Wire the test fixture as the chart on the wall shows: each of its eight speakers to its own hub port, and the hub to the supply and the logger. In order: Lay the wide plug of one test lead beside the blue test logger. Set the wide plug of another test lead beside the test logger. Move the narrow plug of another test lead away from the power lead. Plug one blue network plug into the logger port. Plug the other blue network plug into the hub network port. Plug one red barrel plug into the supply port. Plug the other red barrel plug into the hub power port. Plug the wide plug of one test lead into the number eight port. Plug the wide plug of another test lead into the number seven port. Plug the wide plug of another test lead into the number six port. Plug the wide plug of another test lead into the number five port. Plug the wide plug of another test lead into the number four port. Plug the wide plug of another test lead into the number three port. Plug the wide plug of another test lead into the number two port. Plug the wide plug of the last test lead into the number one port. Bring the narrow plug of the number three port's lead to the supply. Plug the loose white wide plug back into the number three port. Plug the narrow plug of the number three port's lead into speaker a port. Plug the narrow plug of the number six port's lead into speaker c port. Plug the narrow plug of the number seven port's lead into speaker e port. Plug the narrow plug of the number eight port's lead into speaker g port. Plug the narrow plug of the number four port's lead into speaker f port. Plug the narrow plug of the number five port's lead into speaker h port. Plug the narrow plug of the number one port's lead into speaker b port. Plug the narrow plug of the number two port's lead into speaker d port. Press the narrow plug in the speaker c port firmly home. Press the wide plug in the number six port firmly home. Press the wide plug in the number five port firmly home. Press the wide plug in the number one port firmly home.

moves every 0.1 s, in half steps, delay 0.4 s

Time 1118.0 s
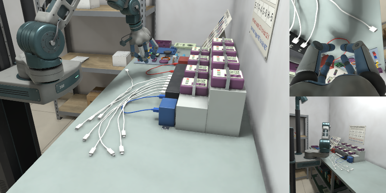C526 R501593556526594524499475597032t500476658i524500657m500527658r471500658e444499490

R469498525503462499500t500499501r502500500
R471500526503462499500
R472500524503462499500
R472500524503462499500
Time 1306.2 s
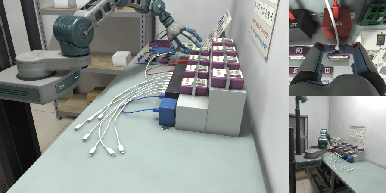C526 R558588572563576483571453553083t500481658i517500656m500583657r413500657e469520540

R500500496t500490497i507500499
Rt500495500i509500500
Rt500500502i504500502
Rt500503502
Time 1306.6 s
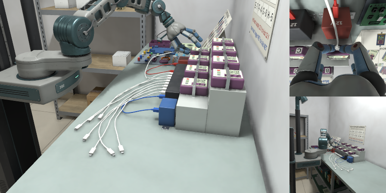C526 R559588572563576483571453553091t500474656i521500655m500583657r413500657e469520540

Rt500504501i499500502
hold
hold
hold
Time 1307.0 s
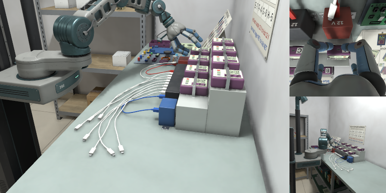C526 R559588572563576483571453553093t500471657i527500656m500583657r413500657e469520540

hold
R497496501
R497490501
R495480502502500505500
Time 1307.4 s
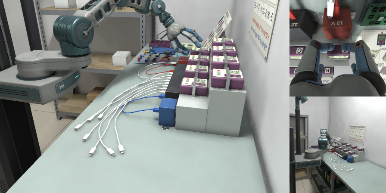C526 R559588572563576483571453553091t500473657i526500657m500583657r413500657e469520540

R493472501503498513500
R492468503505498525500
R492466503510498534500
R495470502511496539500
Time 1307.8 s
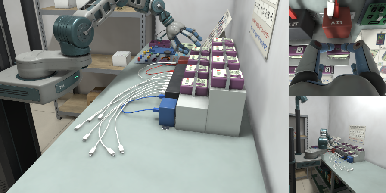C526 R558587572563576483571453553091t500473657i526500657m500583657r413500657e469520540

R497472501509496540500
R499478502506498532500
R495486504505498521500
R494494499503498511500
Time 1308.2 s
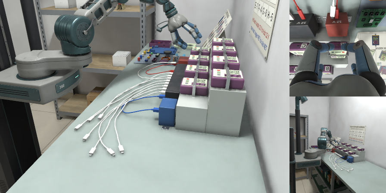C526 R556580573544589489579467552091t500473657i526500657m500583657r413500657e473516539

hold
hold
hold
hold
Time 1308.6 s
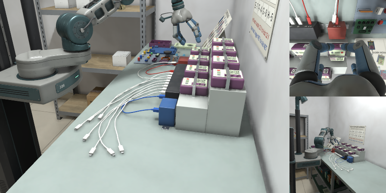C526 R555576574529596493583479552091t500473657i526500657m500583657r413500657e476518544

hold
hold
hold
hold
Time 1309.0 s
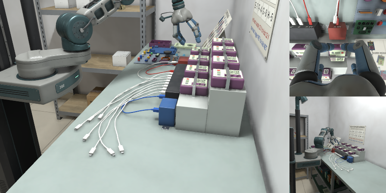C526 R554576573528596493583479553091t500473657i526500657m500583657r413500657e477518545

hold
hold
hold
R495498502m500496500r504500500
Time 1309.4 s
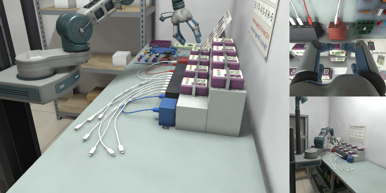C526 R555576573528596493583479552091t500473657i526500657m500583657r413500657e477518544

R485496503m500487500r512500500
R470494507m500487500r512500500
R458496508m500488500r511500500
R449504508500500500500m500488500r511500500e479490471
R443514507m500487500r512500500
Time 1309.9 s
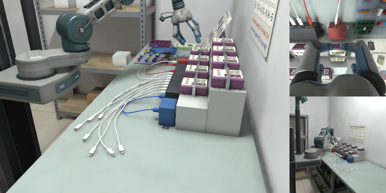C526 R554576574528596493583479552088t500473657i526500657m500581657r415500658e476517544

R440522503500500500500m500488500r512500500
R437526504500500500500m500488500r511500500
R442526504m500488500r512500500
R448524505500500500500m500488500r512500500
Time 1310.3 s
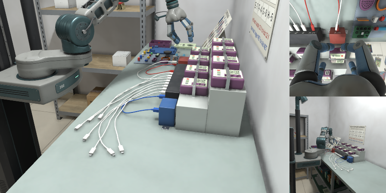C526 R546576575529596493583479552074t500473657i526500657m500567657r428500658e473515539

R462518503m500488500r512500500
R474512502m500488500r512500500
Rm500488500r512500500
Rm500488500r513500500
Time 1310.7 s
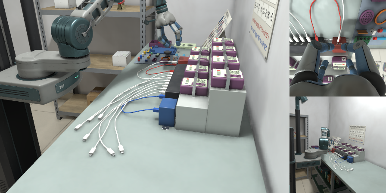C526 R532582576530595493583478552058t500473657i526500657m500550657r445500658e465515531

Rm500489500r513500500
R500500500m500495500r513500500
Rt500501500i499500500m500495500r506500499
R491500500t500504500i495500500m500495500r506500499
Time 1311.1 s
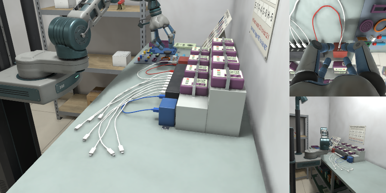C526 R528584576530595493582478552043t500473657i526500657m500536658r459500658e463515530

R478500500499500497500m500495500r506500500e486500497
R455506500498500495500t500504500i495500500m500495500r504500500e471498492
R435514500497500492500t500504500i495500500m500495500r504500500e455500486
R420528502497500489500t500504500i495500500m500495500r505500500
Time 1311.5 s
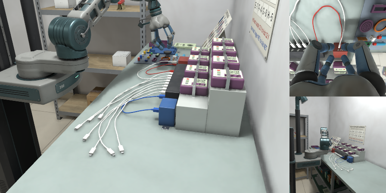C526 R528584576530595493582478552035t500474657i526500657m500528658r471500658e463515530

R413538503496500487500t500504500i495500500m500495500
R414544501497500485500t500504500i495500500m500495500r505500500
R419542501496498487500t500504500i495500500m500495500r505500500
R433534499497498489500t500504500i495500500m500495500r505500500
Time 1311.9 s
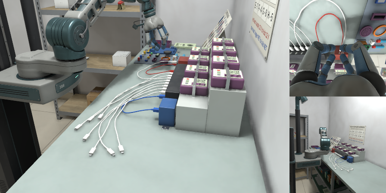C526 R517586576534594492581475552022t500480657i519500657m500521658r477500657e454515527

R454522501t500504500i495500500m500495500r505500500
R475510501499500497500t500504500i495500500m500494500r505500500
R489504499t500505500i495500500m500494500r505500500
Rt500505500i494500499m500493499r505500500
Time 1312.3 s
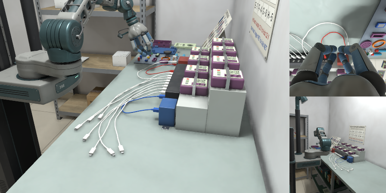C526 R501594577543590490578469554013t500484657i514500657m500516658r482500657e444516526

R500500500t500506500r506500500
Rt500505499i496500498m500495498r505500499
R502504501t500507497i490500495m500489495r508500496
R503512499t500507496r509500495
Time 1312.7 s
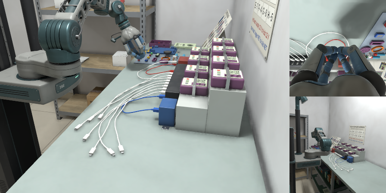C526 R495597577546588489577467554004t500488658i511500659m500512659r487500658e440517526

R505526496
R505540494m500490495r508500496
R507546495t500506497
R507550495i491500496e505530503
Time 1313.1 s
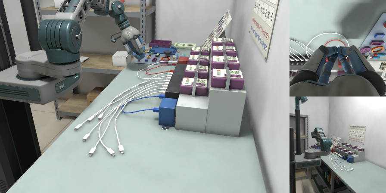C526 R495598577546588489577467554002t500490659i511500659m500511660r489500659e440517526

R507544495m500491495e503532499
R505536496t500505497e504524502
R504524497r507500496
R500518500i492500495
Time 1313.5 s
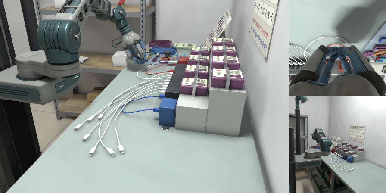C526 R496605576546588489577467554002t500490659i510500659m500511660r489500659e441520527

R495510504
R489506508
R483506511t500511494i483500491m500482490r517500491
R477504515t500523486i466500476m500465475r533500477
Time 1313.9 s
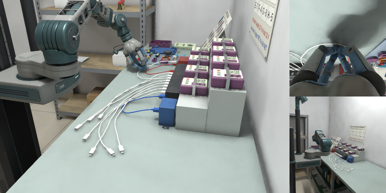C526 R497614575546588489577467554002t500489659i510500659m500511659r489500659e442526527

R470504519t500532476i454500459m500453458r545500460
R468504522t500532476i454500458m500453457r544500460
R468502522
R468502522
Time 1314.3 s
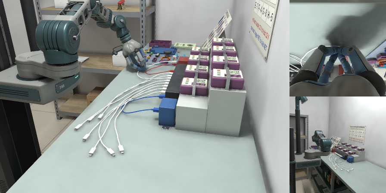C526 R495614577546588489577467554001t500490658i509500658m500510659r490500658e440526528

R471502521t500532476i454500458
R470502523
R468502522
R468502524
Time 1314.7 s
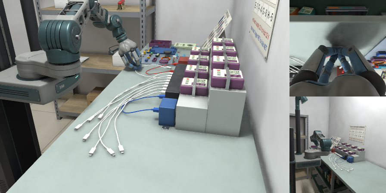C526 R489614581546588489577467554000t500491657i508500658m500509659r491500658e438527532

R471502521
R477498519
R489488508
R500476500
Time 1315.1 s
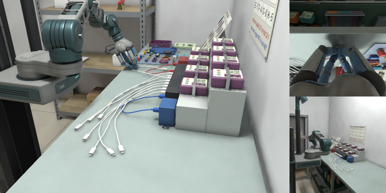C526 R483614585546588488577467554000t500491657i508500658m500509659r491500658e435527535

R505460496t500529479i457500463m500456462r541500465
R505446496t500532476i454500458m500453457r544500460
R504444497e500474496
R501454498e498484499
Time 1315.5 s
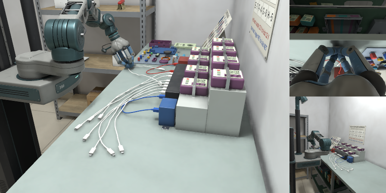C526 R479613588546588489577467554000t500491657i508500658m500509659r491500658e434527536

R500472500i454500459m500454458e499488502
hold
Rt500529479i457500463m500457462r540500465
Rt500524484i464500472m500464471r534500473
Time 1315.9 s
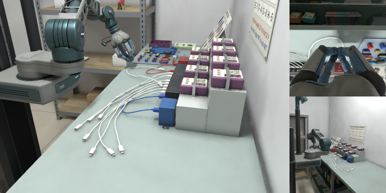C526 R480602587546588489577467554000t500491657i508500658m500509659r491500658e434521534

Rt500518488i472500480m500471479r526500481
Rt500512493i480500488m500480487r518500489
Rt500506496i489500493m500489493r508500494
Rt500503498i494500496m500494496r504500497
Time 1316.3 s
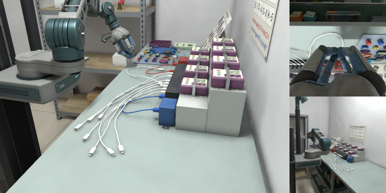C526 R481600587546588489577467554000t500491657i508500658m500509659r491500658e434520534

Rt500503498i494500496r504500497
hold
Rm500493496
R503494495t500501498i496500497m500496497r503500498
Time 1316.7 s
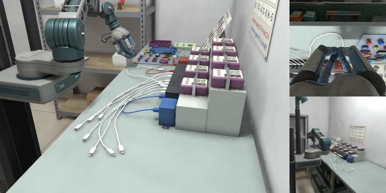C526 R481600587546588489577467554002t500490658i510500658m500510659r489500658e434520535

R507486486t500494499i504500499m500504498r496500499
R517478471500502500500t500488500i513500500m500512499r488500500
R525474455499506502500t500487500i514500500m500513499r487500500
R535478439501510503500t500492500i510500500m500510500r491500500
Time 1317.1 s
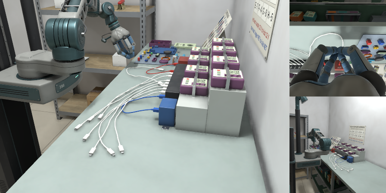C526 R481600587546588489577467554003t500489658i510500658m500511658r489500658e434519534

R538488430501514503500t500498500i504500500m500504500
R541496424502518505500r500500501
R542502423502520505500i499500500m500499500
R543506421502522505500t500501500r501500500
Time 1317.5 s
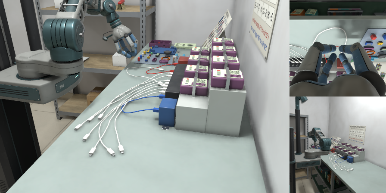C526 R485595580545589488579467552027t500476657i522500658m500522657r478500657e436515527

R542506423502522505500e517502457
R542504423502522505500i499500500
R543504421502520505500t500501500m500499500r501500500
R542504423503520504500
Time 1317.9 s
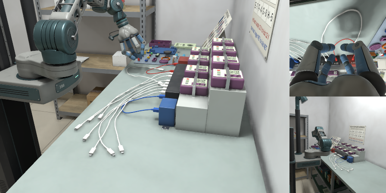C526 R494595563540590483586469541029t500476657i524500658m500524657r476500658e440512517

R539504428503518504500i499500500m500499500
R530504441503516504500
R521502459501510503500
R514502478500506500500
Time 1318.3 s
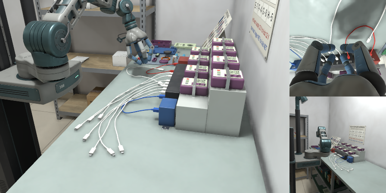C526 R502596547534592479592472526027t500477657i523500658m500523657r477500657e443512508

R506500492500502500500
R501500498
hold
Rt500498500i502500500m500502500r498500500
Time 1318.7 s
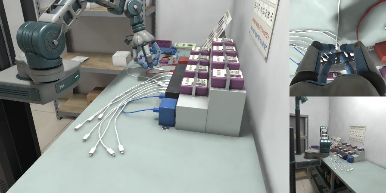C526 R508596536530593477595474517026t500477657i522500658m500523657r478500657e446511503

R496502503t500496500i504500500m500504500r496500500
R493506505
R488512510498502499500
R483518516499504497500
R475522523497502496500
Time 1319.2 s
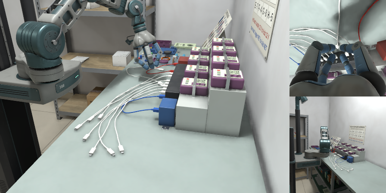C526 R508597535530593477595474516027t500477657i522500658m500523657r477500657e446511503

R471524526497502496500
R472526524497504496500
R476524521
R479518519498502499500
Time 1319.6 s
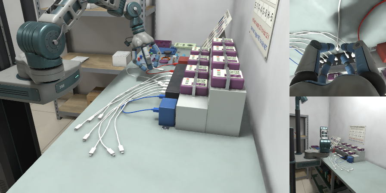C526 R506600538530592476595473515034t500474657i526500658m500526657r474500657e444513506

R485512512
R492506507
R496502503501500498500
hold
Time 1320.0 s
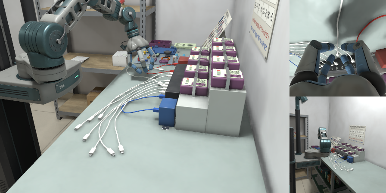C526 R500605543532591473595471513034t500473657i526500658m500526657r474500657e443516511

hold
R501504498
R500508500
R500512500
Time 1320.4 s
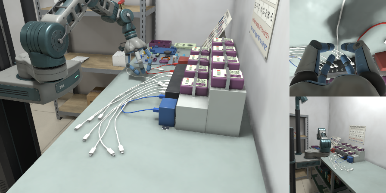C526 R498606544532591473595470513034t500473657i526500658m500526657r474500657e442517511

R500518500e499516502
R500522500
R500522500
R500522500
